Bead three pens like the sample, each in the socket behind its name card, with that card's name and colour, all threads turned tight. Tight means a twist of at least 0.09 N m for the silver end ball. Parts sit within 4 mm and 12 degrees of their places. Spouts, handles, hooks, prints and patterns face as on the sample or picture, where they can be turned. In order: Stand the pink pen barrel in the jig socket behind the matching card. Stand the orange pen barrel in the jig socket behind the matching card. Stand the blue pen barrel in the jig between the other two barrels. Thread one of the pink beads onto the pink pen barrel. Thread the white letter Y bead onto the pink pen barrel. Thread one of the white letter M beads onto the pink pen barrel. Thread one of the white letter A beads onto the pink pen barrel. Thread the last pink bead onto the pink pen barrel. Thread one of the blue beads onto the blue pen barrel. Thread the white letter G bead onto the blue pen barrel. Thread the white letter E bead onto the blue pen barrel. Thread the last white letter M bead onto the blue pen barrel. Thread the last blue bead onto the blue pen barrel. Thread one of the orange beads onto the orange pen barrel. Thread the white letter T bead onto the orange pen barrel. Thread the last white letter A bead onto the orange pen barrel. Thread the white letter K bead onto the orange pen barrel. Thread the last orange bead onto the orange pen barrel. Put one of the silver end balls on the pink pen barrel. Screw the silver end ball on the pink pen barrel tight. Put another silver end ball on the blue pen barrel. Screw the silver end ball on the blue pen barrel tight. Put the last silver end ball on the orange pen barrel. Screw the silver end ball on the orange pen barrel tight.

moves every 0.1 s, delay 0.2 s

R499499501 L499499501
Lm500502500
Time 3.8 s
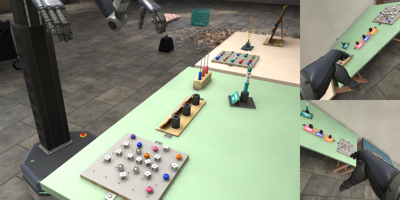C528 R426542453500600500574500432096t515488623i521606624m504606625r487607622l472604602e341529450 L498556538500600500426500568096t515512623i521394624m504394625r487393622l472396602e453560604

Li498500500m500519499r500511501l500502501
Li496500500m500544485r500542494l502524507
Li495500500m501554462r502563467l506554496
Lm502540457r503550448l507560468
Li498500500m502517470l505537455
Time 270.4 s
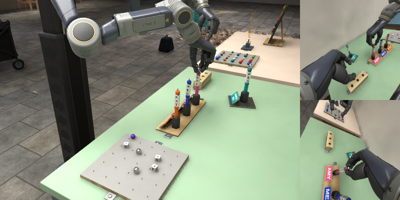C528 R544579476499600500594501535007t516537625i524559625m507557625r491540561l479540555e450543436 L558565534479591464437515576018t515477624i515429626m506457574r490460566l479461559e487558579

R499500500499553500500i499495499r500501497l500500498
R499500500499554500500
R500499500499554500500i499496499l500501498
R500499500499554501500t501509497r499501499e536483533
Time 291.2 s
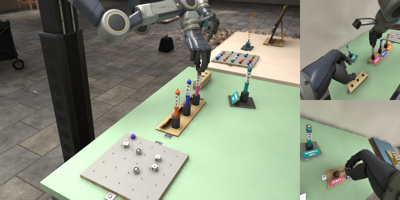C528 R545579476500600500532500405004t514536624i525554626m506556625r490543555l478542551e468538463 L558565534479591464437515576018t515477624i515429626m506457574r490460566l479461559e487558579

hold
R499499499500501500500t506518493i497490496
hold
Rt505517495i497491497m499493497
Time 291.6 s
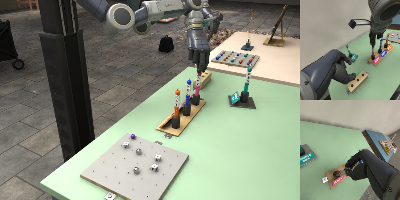C528 R545579476500600500514500401004t514536624i525554626m506556625r490543555l478542551e472535467 L558565534479591464437515576018t515477624i515429626m506457574r490460566l479461559e487558579

Rt502508498i499496499m500497499
Rt499500500i501500500m500501500
Rt499498500i500501500m500502500
R498500500t500497500i500503500m500503500
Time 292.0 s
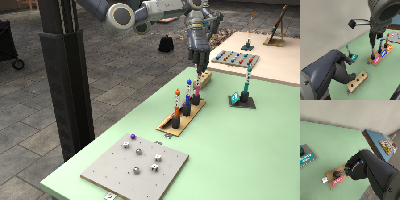C528 R545579476500600500514500401005t515536625i525555626m506556625r490543555l478542551e472535467 L558565534479591464437515576018t515477624i515429626m506457574r490460566l479461559e487558579

Rt500497500i500504500m500504500
Rt501494499i499509499m500508500r500499502l500499501
Rt501496499m500506500r500498506l501498505
Ri499505499m500502500r500499504l500499503
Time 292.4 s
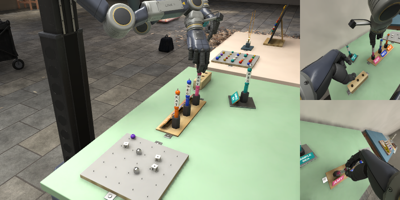C528 R545579476500600500514500401011t514533625i525558626m506560625r490543555l478542551e472535467 L558565534479591464437515576018t515477624i515429626m506457574r490460566l479461559e487558579

Rr500497504l501499505
Rr500498504l501499504
hold
Rl500500502
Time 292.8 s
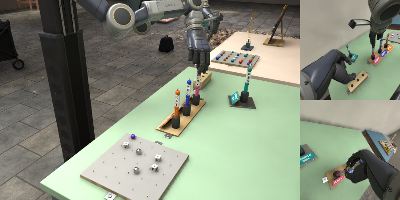C528 R545579476500600500514500401021t515529624i524565625m506565625r490541561l478540555e472535467 L558565534479591464437515576018t515477624i515429626m506457574r490460566l479461559e487558579

Rr500500502l500500501
hold
Ri500499500r500501502
R498499500500492500500
R498499499500481500500
R498499498500470500500
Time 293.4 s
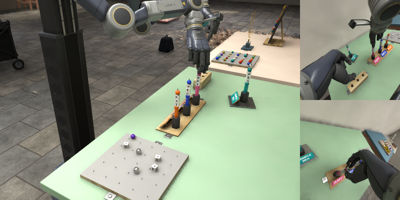C528 R545579476500600500514500401021t515529624i524565625m506564625r490540565l478539559e472535467 L558565534479591464437515576018t515477624i515429626m506457574r490460566l479461559e487558579

R497499499500461499500e477517469
R497500500500457499500
R497500500500456500500
R497499500500456500500
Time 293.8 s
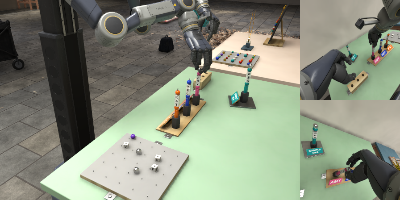C528 R545579476500600500553500415021t515529624i524564625m506564625r490540566l478539559e464541457 L558565534479591464437515576018t515477624i515429626m506457574r490460566l479461559e487558579

R498499499500456500500
R498499499500461500500e482503478
R498499499500468499500
R498499499500480499500
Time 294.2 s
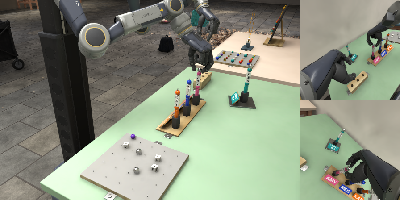C528 R544579476500600500594500466021t515529624i524564625m506564625r490540566l478539559e453547446 L558565534479591464437515576018t515477624i515429626m506457574r490460566l479461559e487558579

hold
hold
R500500499i500499500m500499500
R500500499500501501500t500503500i500496500m500495500
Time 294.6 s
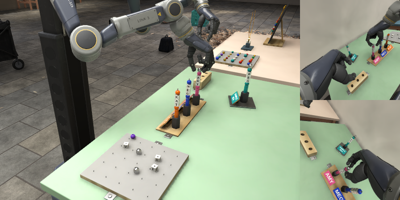C528 R544579476501600500600499497021t515529624i524564625m506564625r490540566l478539559e450547441 L558565533479591464437515576018t515477624i515429626m506457574r490460566l479461559e487558579

hold
R499499499500502500500t500503500i500496500m500495500
Rt500503500i500496500m500495500
R499499500500502500500i500496500m500495500
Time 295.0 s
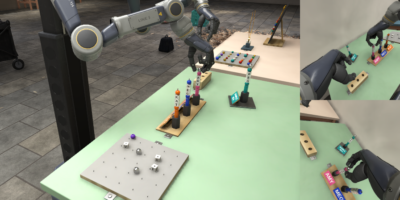C528 R545579476500600500600500496015t515531624i524561625m506560625r490540566l478539559e450546442 L558565534479591464437515576018t515477624i515429626m506457574r490460566l479461559e487558579

Rt500503500i500496500m500495500
R499500500500501500500t500498500i500495500m500497500
R498500500500501499500t499500500i500498500m500499499
Rt501509498i499497499m500496498r500500499
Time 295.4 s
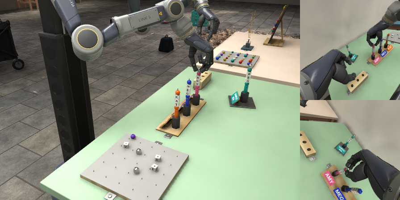C528 R545579476500600500600500493008t515532624i524557626m506555626r490540566l478539559e451546442 L558565534479591464437515576018t515477624i515429626m506457574r490460566l479461559e487558579

R498500500500502500500t502519494i498495497m500493496r500500497l501500497
R499499500500503500500
R499499500500509500500t501516495i498492497m499492496r500500497
R499499500500515500500t501514495r500500497l501500498
